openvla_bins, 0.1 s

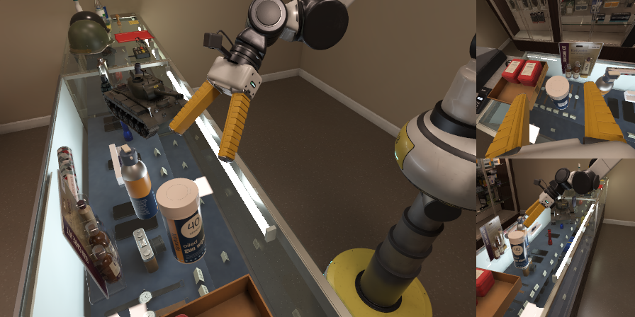R -75 -23 509, -48 88 0, -75 -41 51, 107. Camera 570, -1 -78 -63

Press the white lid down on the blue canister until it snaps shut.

129 127 129 128 128 128 255
